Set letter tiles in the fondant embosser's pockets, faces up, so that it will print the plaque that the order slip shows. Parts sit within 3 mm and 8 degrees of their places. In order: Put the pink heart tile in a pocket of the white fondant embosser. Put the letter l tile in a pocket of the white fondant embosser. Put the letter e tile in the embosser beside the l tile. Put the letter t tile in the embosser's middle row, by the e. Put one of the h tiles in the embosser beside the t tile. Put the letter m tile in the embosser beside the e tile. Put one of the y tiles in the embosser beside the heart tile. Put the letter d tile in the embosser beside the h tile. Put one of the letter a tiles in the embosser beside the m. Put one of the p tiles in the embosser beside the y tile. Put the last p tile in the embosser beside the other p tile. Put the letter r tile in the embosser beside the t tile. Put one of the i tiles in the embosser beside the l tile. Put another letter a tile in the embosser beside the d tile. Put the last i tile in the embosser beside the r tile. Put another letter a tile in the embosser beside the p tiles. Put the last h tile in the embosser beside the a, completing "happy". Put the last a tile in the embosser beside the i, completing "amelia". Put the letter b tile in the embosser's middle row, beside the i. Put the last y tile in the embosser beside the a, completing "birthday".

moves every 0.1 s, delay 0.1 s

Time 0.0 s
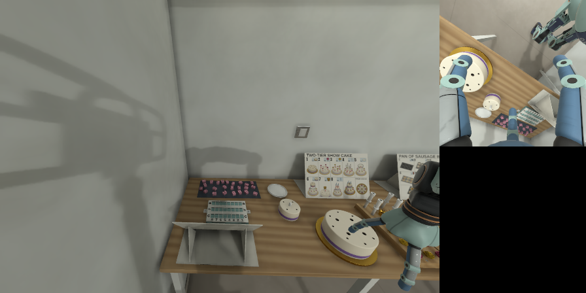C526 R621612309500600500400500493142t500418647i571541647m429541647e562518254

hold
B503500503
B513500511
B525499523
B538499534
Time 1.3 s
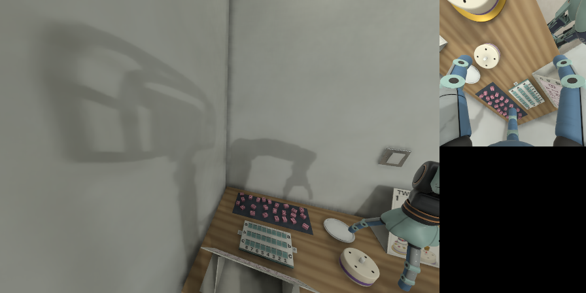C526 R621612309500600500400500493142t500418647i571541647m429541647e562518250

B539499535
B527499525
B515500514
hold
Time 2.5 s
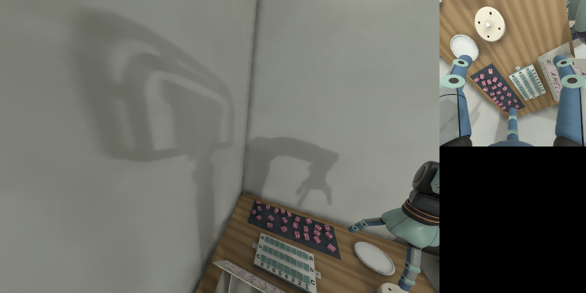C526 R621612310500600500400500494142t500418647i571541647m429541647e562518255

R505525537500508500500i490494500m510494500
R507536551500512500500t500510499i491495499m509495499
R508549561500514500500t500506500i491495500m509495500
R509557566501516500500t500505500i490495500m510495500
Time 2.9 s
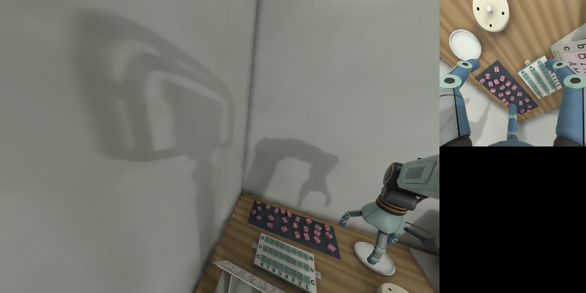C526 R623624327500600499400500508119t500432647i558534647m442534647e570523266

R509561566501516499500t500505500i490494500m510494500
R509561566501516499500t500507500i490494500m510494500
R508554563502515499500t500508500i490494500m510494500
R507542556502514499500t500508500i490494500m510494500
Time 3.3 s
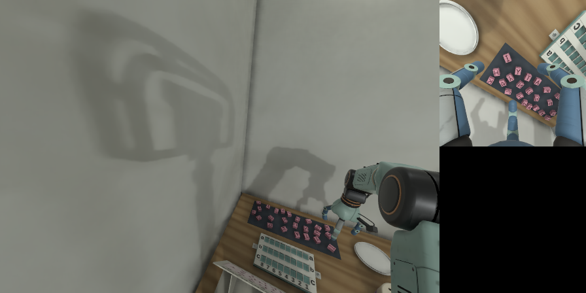C526 R628650355500600498405500531096t500439647i546527647m454527647e583544290

R506529542502510500500t500508500i490494500m510494500
R504518526502506500500t500508500i490494500m510494500
R502508512t500509500i489494500m511494500
R501502504501501499500t500511500i489494500m511494500
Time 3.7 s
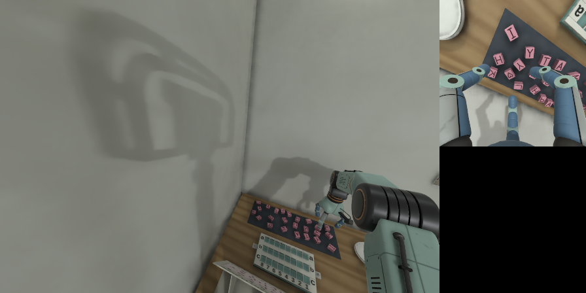C526 R630661370499600499410500543071t500450647i535520647m465520647e588563303

Rt500512500i491495500m509495500
R500500500t500512500i495497500m505497500
Rt500512500i497498500m503498500
Rt500502499i497498499m503498499
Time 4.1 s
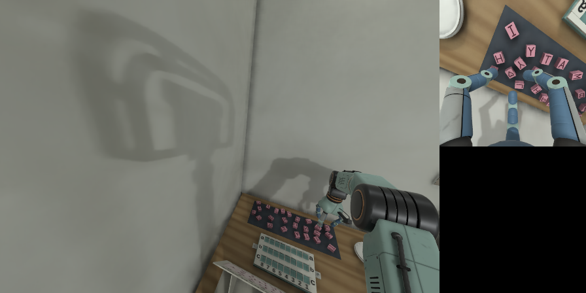C526 R630661371500600500410500544046t500464647i525514647m475514647e588564304

Rt500507498i488493496m512493496
R500500500500502500500t500505500i499500500m501500500
R501500502500509500500t500509498i492495497m508495497
R503500505500519500500t500502501i506503502m494503502
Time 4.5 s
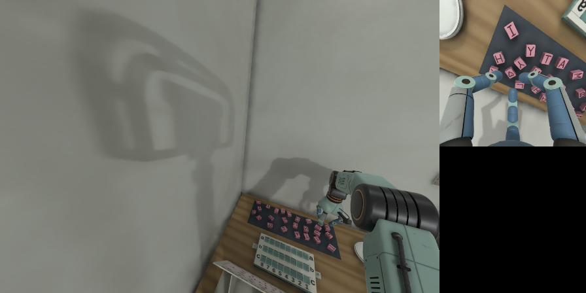C526 R630661371500600500411500546032t500472646i519511645m481511645e588564304

R504500508500532500500
R505502509500543500500
R506510509501547500500
R506520508501546500500i501501500m499501500
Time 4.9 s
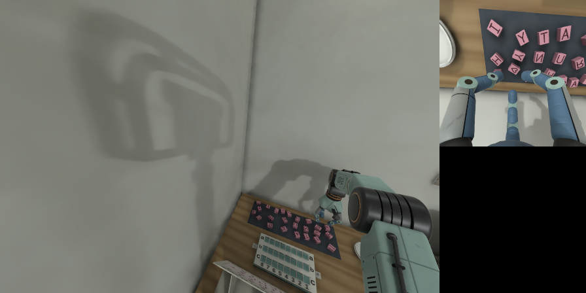C526 R632662375500600500446500584038t500473647i523513647m477513647e590568305

R504528506500537500500
R502530504500525500500
R501519502501514500500
R500506501
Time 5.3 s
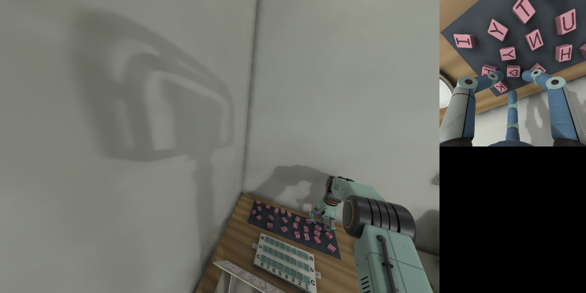C526 R634673377500600500492500600039t500473647i524514647m476514647e592577308

hold
hold
R500504500
R500508499
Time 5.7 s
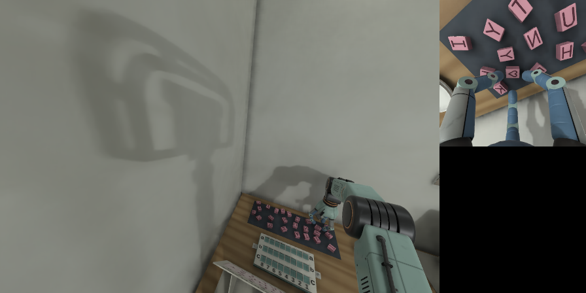C526 R634674377500600501493499600039t500473647i524514647m476514647e592578309

R500511499
R500510500
R500506500
hold
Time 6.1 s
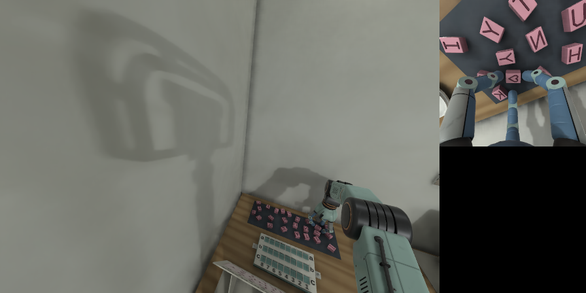C526 R634678377500600500493500600039t500473647i524514647m476514647e592580309

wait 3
Rt500505500i496497500m505497500
hold
Ri495497500
Rt500503499i496498498m504498498
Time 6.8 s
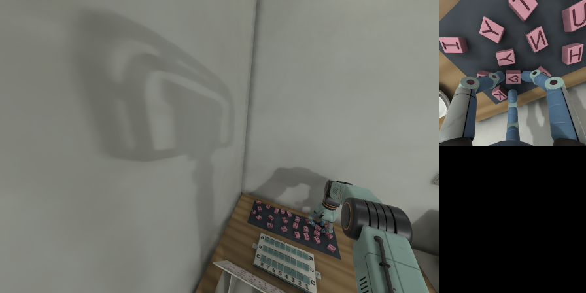C526 R634678377500600501493499600032t500477647i521512647m479512647e592580309

hold
Rt500504499i497497499m503498499
hold
hold
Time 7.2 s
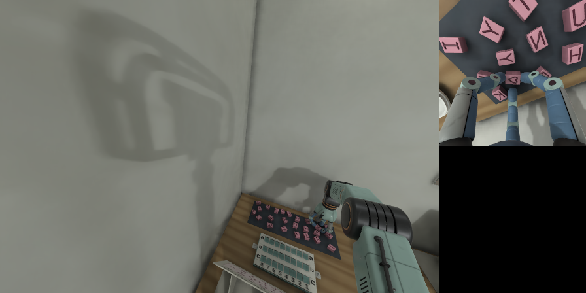C526 R634678377500600501493499600027t500478646i519512646m483510645e592580309

hold
hold
R500498500
R500495500t500502499m499501500
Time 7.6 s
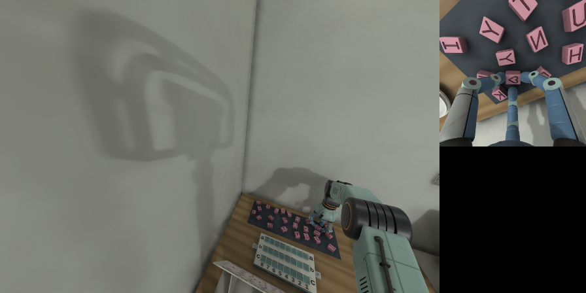C526 R634678377500600501493499600026t500479647i519512647m484509645e592580309

R500490500t500501499
R500486500i499497499
R496483499499501500500t500502499i498496498
R490482497499504500500t500503499m501499500
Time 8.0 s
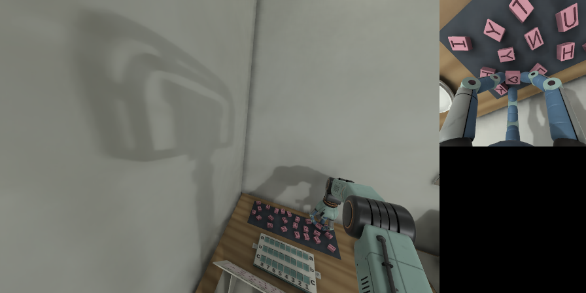C526 R634673377500600500493500600027t500478646i519512647m483510645e592577308

R479483494500510500500
R465488489500516500500
R452493485500521500500
R444497482500525500500
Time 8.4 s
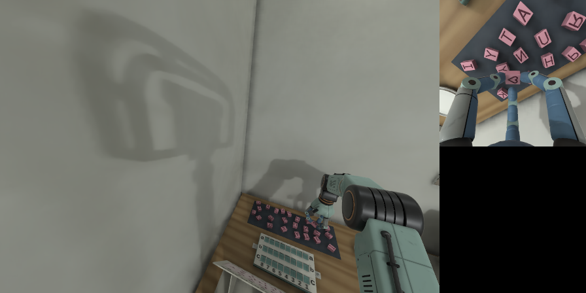C526 R622667373500600500511500599026t500478646i520511646m484509645e586567306

R439499481500527501500
R438500480499528501500
R438500481499528501500
R436501481500528501500
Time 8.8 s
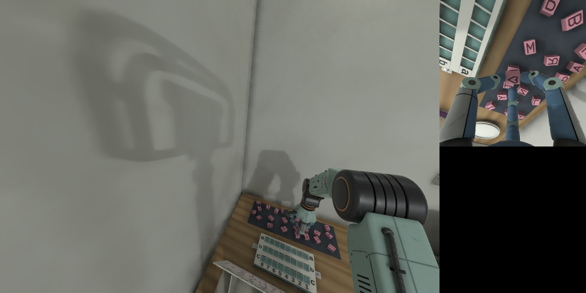C526 R596667365501600500550500587026t500478646i520511646m484509645e573552302

R441503482500526501500
R446507483499524501500
R458509487499519501500
R473507492500512500500
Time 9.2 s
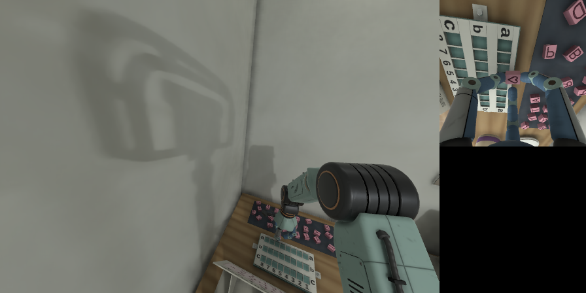C526 R571669358500600500578500563026t500478646i520511646m484509645e561545299

R485505495500506500500
R494502498500503501500
hold
R500500500
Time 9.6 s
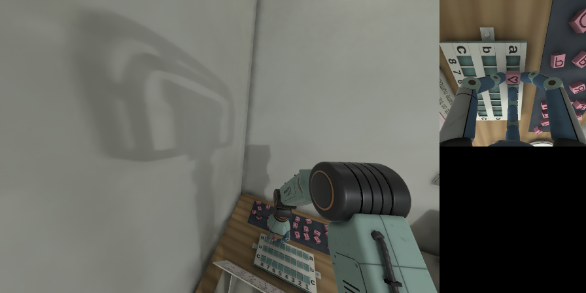C526 R566671356500600500583500555026t500478646i520511646m484509645e557544298

hold
R500501500499499500500
R501504501
R501506501
R501506500499500501500
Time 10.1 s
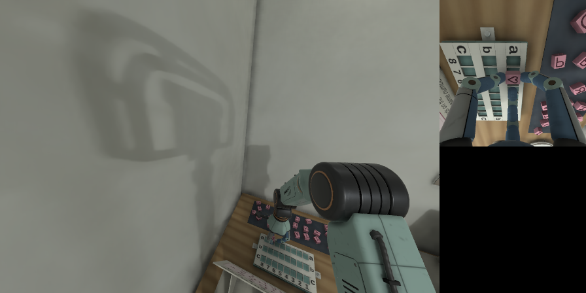C526 R566671356500600499583501556026t500478646i520511646m484509645e557545299

R500506500
R500506500500500500500
R500505500
R500504500
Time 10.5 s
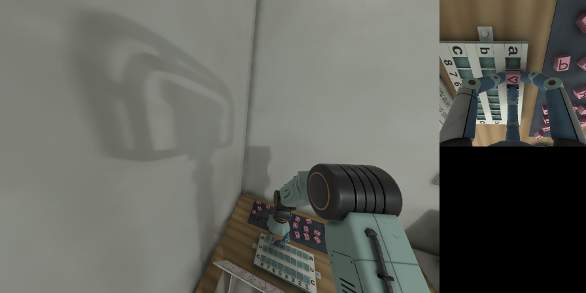C526 R566674356499600498583502556026t500478646i520511646m484509645e558547301

hold
hold
R500500500
hold
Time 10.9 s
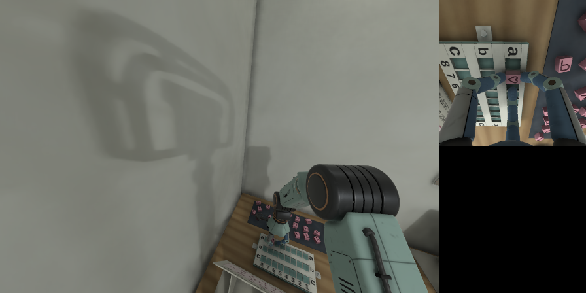C526 R566675356499600499583501556026t500478646i520511646m484509645e558548301

hold
Rt500501500i499498500
Rt500499500i499500500
Rt500498500i502501500m498501500
